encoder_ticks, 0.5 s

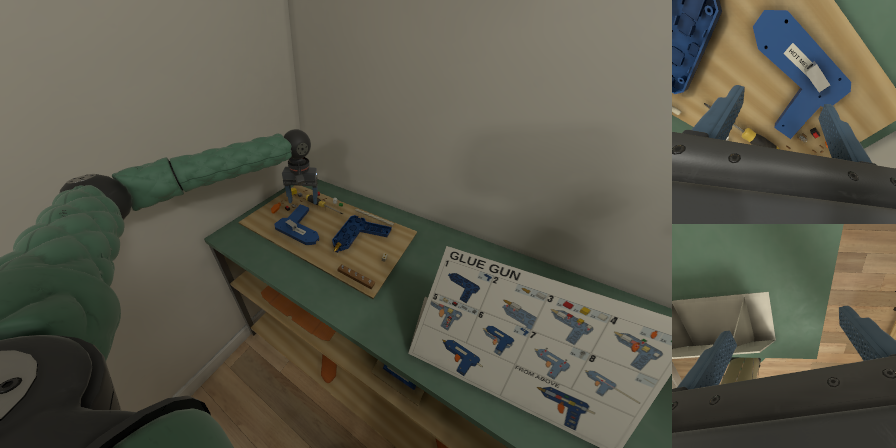R joints 101 81 -89 110 -84 100 -150, 645 -561 1167, 0 0 -100, 0 -100 0, 110. L joints 71 57 -73 97 80 -91 -126, 801 396 960, 0 0 -100, -26 96 0, 80. Torso joints 711. Base. Head 20 40. Camera 142 27 1479, 71 26 -65, 34 -94 0
3202,2967,1032,3300,1089,3189,339,110,2853,2701,1215,3156,2955,1010,611,80,711,0,0,2048,2274,2504

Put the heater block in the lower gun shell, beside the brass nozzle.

3202,2967,1032,3300,1089,3189,339,110,2842,2703,1218,3159,2948,1014,688,71,711,0,0,2048,2274,2504
